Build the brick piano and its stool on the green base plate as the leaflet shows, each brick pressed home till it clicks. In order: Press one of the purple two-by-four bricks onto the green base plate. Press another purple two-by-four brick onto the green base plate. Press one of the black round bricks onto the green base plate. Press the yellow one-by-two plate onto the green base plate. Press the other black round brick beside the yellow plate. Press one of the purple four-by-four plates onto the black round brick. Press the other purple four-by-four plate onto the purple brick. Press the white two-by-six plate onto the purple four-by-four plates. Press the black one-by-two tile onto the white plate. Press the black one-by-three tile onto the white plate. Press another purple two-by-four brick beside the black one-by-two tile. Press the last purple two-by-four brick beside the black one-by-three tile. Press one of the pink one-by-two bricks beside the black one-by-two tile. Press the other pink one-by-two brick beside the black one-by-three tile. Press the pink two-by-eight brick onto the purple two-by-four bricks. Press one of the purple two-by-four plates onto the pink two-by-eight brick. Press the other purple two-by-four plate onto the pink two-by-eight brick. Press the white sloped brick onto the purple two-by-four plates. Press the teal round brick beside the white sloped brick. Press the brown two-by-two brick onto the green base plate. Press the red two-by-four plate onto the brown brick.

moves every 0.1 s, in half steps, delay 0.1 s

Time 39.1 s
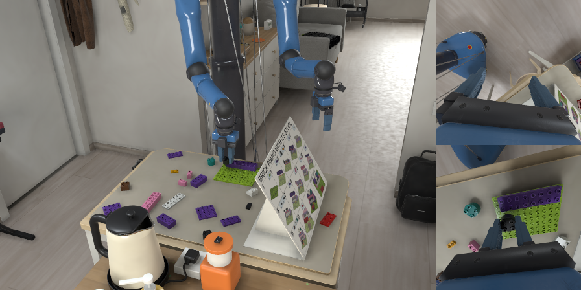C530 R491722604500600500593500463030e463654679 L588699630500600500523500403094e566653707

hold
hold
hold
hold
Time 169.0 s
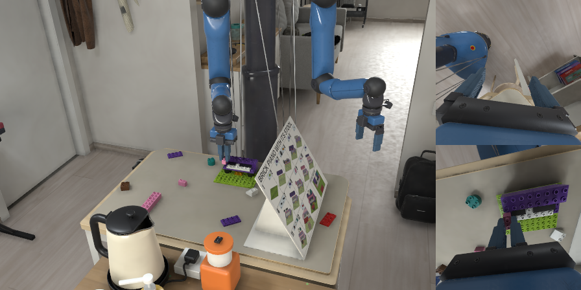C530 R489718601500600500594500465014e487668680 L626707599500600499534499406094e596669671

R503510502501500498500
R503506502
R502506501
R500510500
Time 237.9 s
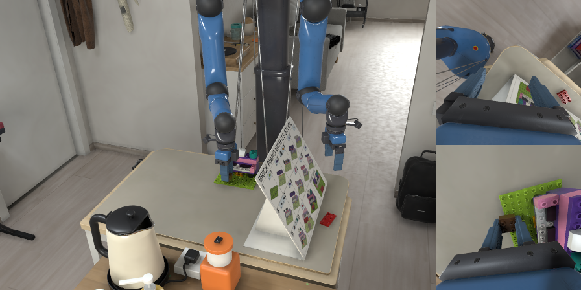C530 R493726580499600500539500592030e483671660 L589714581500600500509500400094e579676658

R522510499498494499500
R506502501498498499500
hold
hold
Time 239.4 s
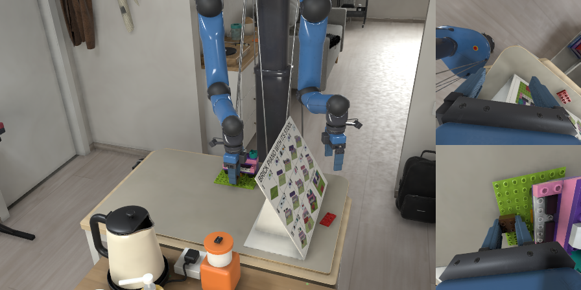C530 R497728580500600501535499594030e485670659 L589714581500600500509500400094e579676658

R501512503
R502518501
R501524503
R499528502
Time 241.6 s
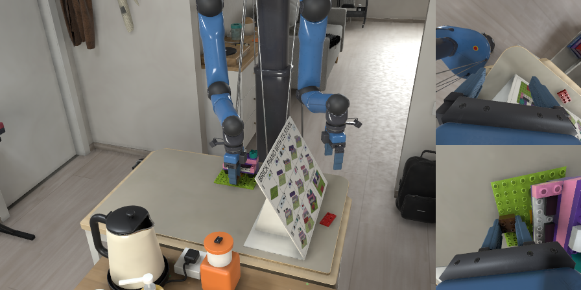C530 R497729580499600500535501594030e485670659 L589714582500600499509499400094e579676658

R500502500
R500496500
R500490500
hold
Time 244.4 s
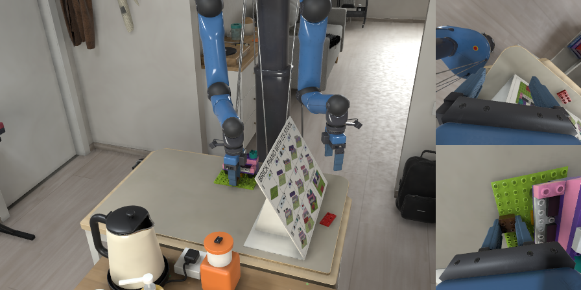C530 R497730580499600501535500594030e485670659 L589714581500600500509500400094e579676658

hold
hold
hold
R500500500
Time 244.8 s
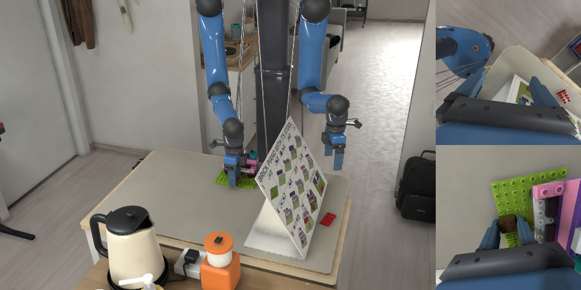C530 R497730580499600501535500594037e485670659 L589714581500600500509500400094e579676658

hold
hold
R499474502 L503500476500490500460
R497448505 L507498446500480500460
R484440516498506499500 L507498415500470500460
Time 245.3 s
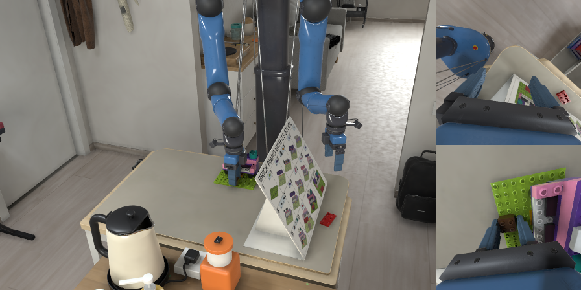C530 R497728580499600501535500594037e485670659 L590714579500600500512500401094e579676656

R469446533500512500500 L502498392500460500500
R450460552500518500500 L491496383500454500500
R433474569501524498500 L481494381498454499460
R421486585501528498500 L467494384498454499471
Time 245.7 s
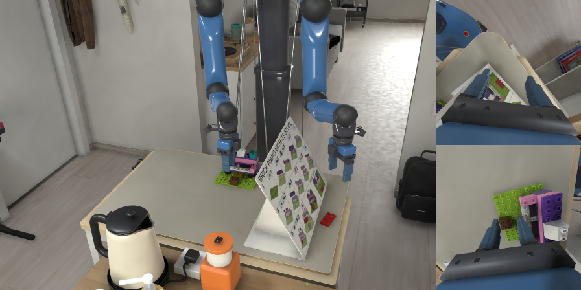C530 R491716587499600500543501590037e483673665 L590714557500600501539500408068e581675634

R413492594500530500500 L457494390497454501500
R409496597500532500500 L448496396497454501500
R410500595502532501500 L445498406497458501500
R415500591502530501500 L452502429498468499500
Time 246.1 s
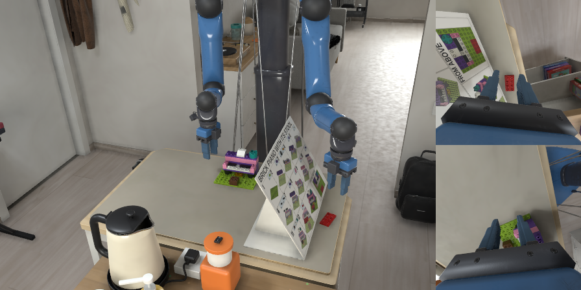C530 R472714607500600499562500579037e479676684 L581713533500600500569500427039e580667611

R421500585502528501500 L465510453500480500500
R440500564500522500500 L479532476499490502500
R463500543500514500500 L492550490497496501500
R482500522502508501500 L498552499
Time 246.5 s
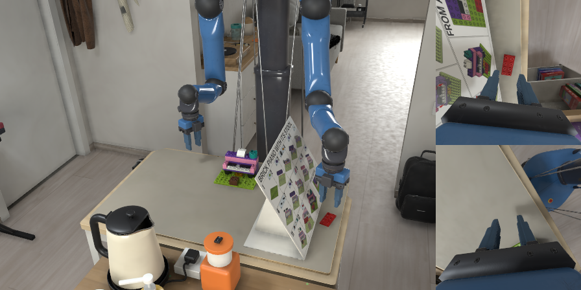C530 R456714624501600500576500565037e482676697 L573716521500600500580500440039e577661601

R494500506 L502540501
L502522501
hold
hold
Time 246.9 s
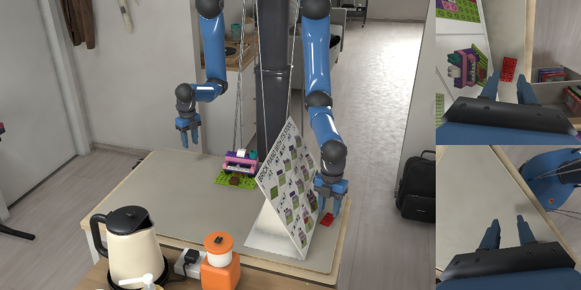C530 R453714627500600500579500562037e482676698 L573725521500600500581499441039e577662601

hold
hold
L500500500
hold
hold
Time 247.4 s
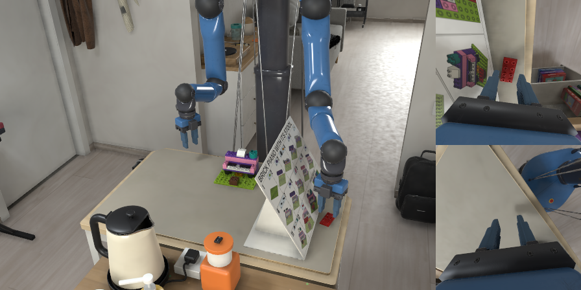C530 R453714627500600500579500562037e482676698 L573725521500600499580499441039e577662601

L501504503502498501500
L501508505
L501518503
L502526501
L500526500
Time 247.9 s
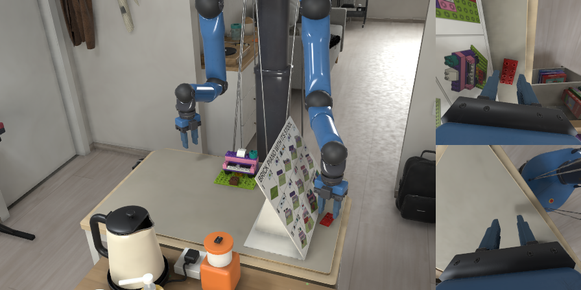C530 R453714627500600500579500562037e482676698 L573727521500600500581500441039e577662601

L500524500
L500516500
L500508500
hold
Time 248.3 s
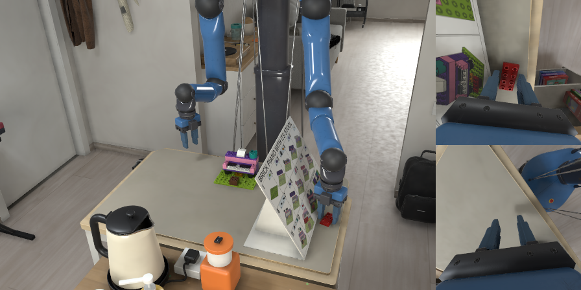C530 R453714626500600500579500562037e482676698 L573732521500600500581500441039e577661600

L500500500
L500500500500500500460
hold
hold
hold
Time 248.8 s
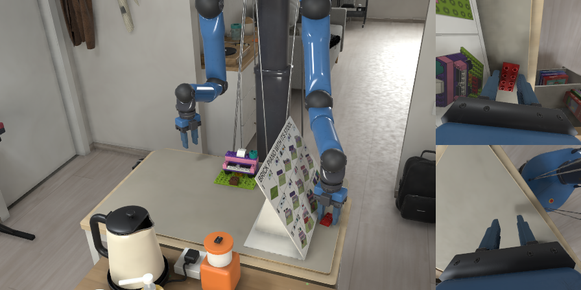C530 R453714627500600500579500562037e482676698 L573733521500600500581500441034e577661600

hold
hold
L508478510
L518458525497500501500
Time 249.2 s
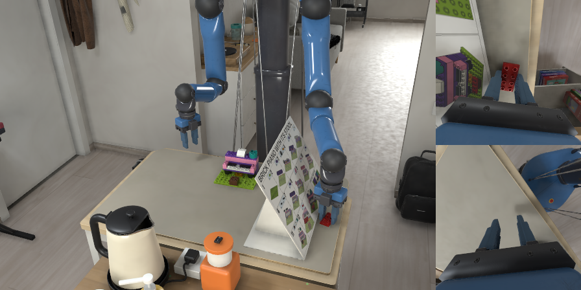C530 R453714627500600500579500562037e482676698 L573732522500600500581500441031e577661600

L536454549
L551460575497500501500
L560468594496500500500
L560476606497502498500
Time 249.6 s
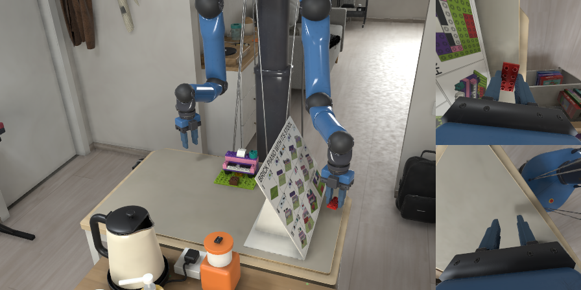C530 R453714626500600500579500562037e482676698 L582723534499600497581499441031e580668612

L548478613499508497500
L536476618501516498500
L520472622501522498500
L505470624503524499500
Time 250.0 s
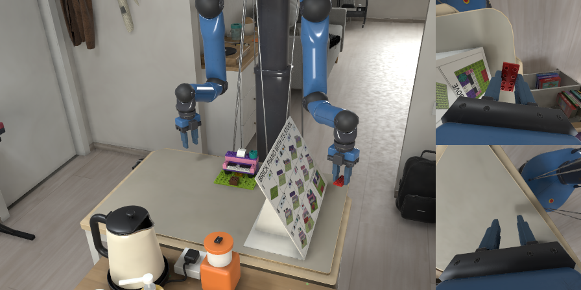C530 R453714627500600500579500562037e482676698 L592717558500600495576497435031e582675636

L484472623503518499500
L464476618504510500500
L441482609504498500500
L422486598502484501500
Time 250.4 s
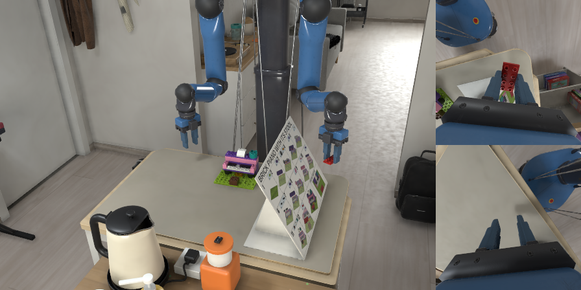C530 R453714627500600500579500562037e482676698 L586711584500600497569497427031e579676659

L409490585501476503500
L401494576499476506500
L395492565496488507500
L395490558492502509500
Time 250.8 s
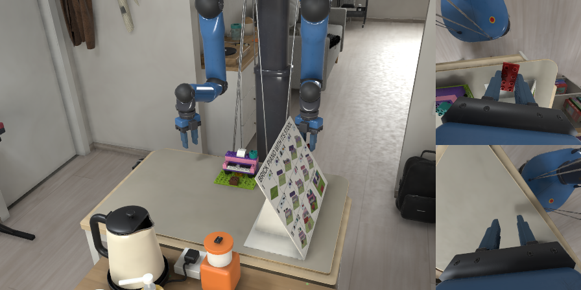C530 R453714627500600500579500562037e482676698 L566709602499600496579498439031e586672678

L394486541487524513500
L386482522486544515500
L380478498488556512500
L377478475490558505500
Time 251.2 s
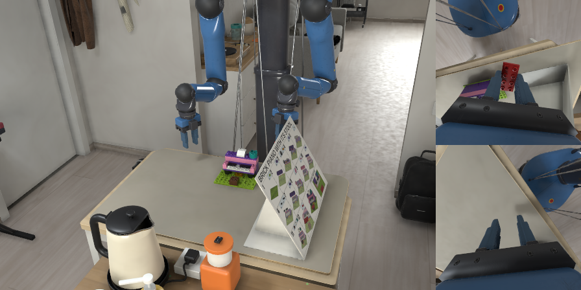C530 R453714627500600500579500562037e482676698 L543705610490599488564497423031e600671675

L378480454493556500500
L383484441496552495500
L392492435495552492500
L400500433495552492500
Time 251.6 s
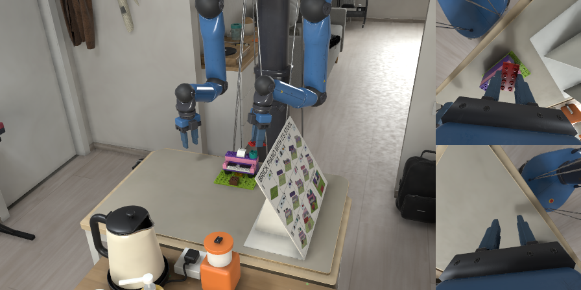C530 R453714626500600500579500562037e482676698 L517702599486598488527492404031e585676655

L416522431497554489500
L434546432501556487500
L453570446506554483500
L470586461511548481500
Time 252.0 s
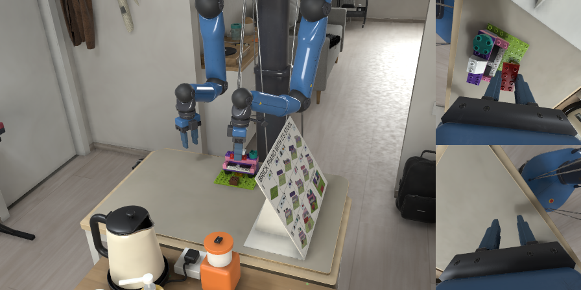C530 R453714627500600500579500562037e482676698 L500709584491599493485492401031e565674639

L484576476508532486500
L495554490504514493500
L500530500501504498500
hold
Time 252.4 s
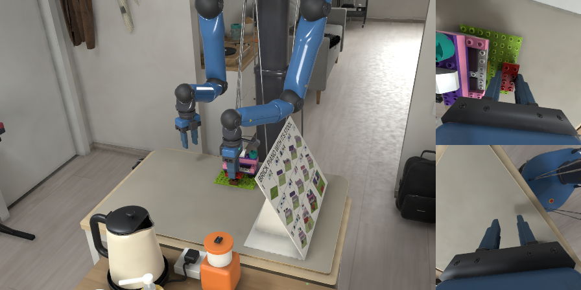C530 R453714626500600500579500562037e482676698 L496723580500600500466500406031e557672632

L502502501500500500500
hold
hold
hold
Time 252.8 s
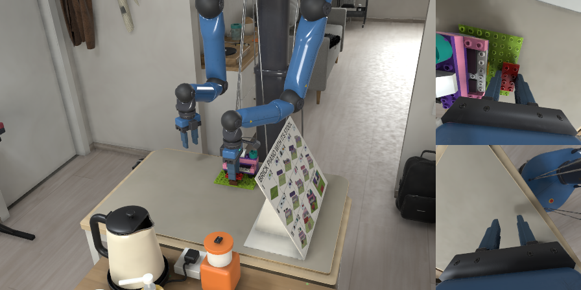C530 R453714627500600500579500562037e482676698 L497724580500600500465500406031e557672632

hold
hold
hold
L499502502
L499506502
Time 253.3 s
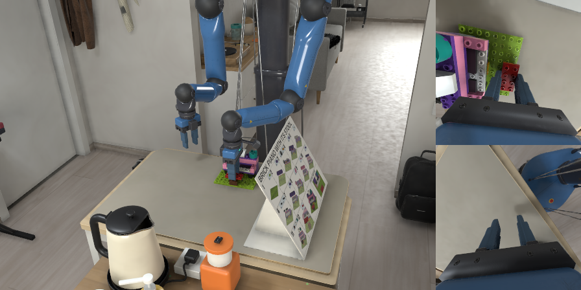C530 R453714627500600500579500562037e482676698 L497724580500600500465500406031e557672632

L500508500
L500508500
L500514500
L500520500
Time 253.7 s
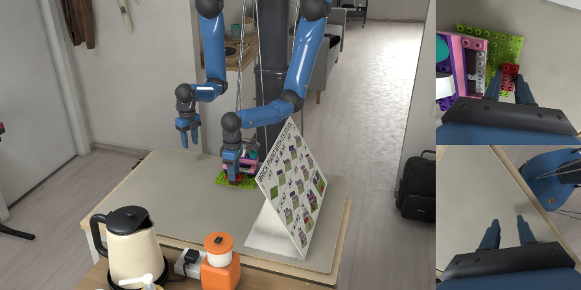C530 R453714627500600500579500562037e482676698 L496725580500600500465500406031e557672632

L502522501
L502522501
L502522501500500500500
hold
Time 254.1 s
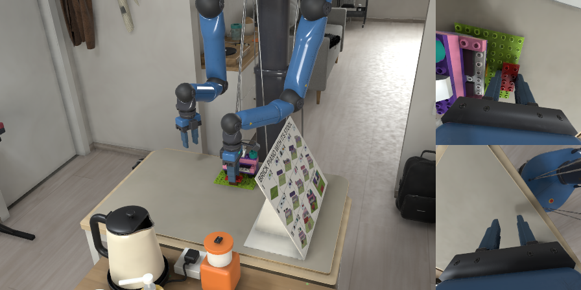C530 R454713627500600500579500562037e482676698 L496726580500600500465500406031e557671631

hold
L502512501
L500502500500500500510
L500500500500500500506
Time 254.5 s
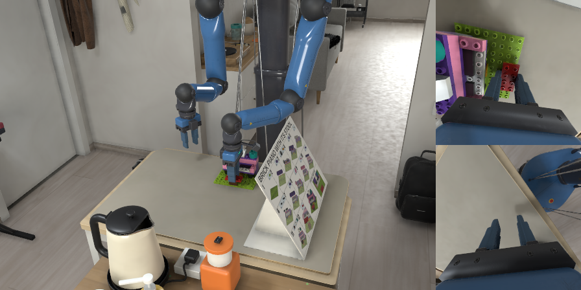C530 R453714627500600500579500562037e482676698 L496726580500600499465499406031e557672632

hold
hold
hold
hold
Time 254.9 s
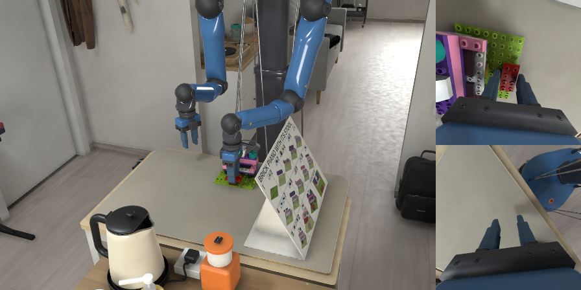C530 R453714627500600500579500562037e482676698 L496726580500600500465499406037e557672632

hold
hold
L500478500
L500454500499500502533
L497432498494500506500
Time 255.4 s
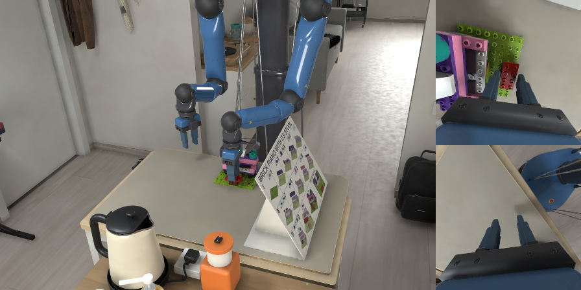C530 R453714626500600500579500562037e482676698 L496723580500600499465499406037e557672632

L494416494491500511500
L488408488484500518500
L485408482478500524500
L484416481477500526500
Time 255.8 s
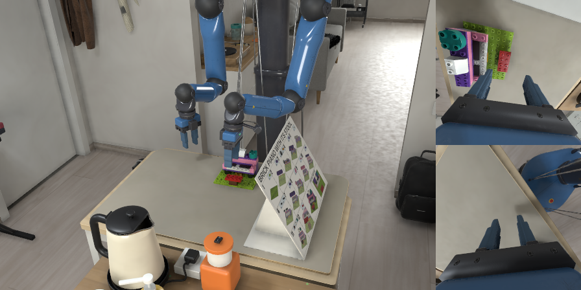C530 R453714627500600500579500562037e482676698 L494705578488599490466486407070e558672633

L483428482481500524500
L487450487485500517500
L492470490491500511500
L496486495
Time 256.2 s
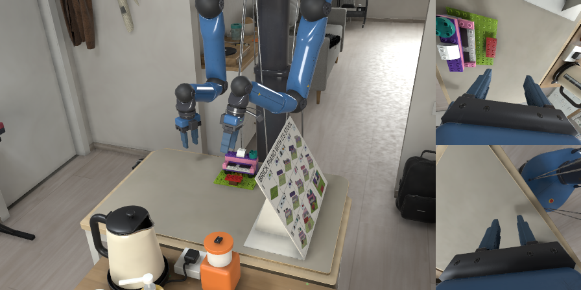C530 R453714627500600500579500562037e482676698 L491691575474594477470469410070e560673634

hold
hold
hold
hold
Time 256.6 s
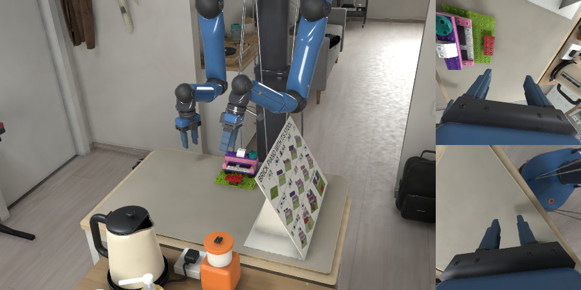C530 R453714627500600500579500562037e482676698 L491690574472593476470468410070e561673634

hold
hold
hold
hold
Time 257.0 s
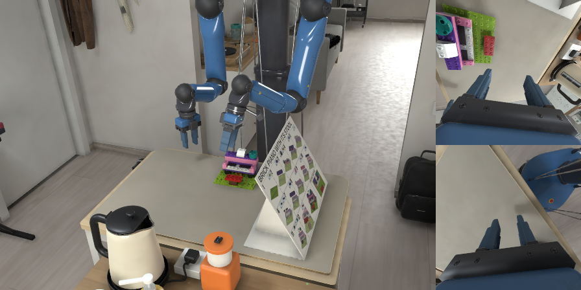C530 R453714627500600500579500562037e482676698 L491690574472593476470468410070e561673634

done
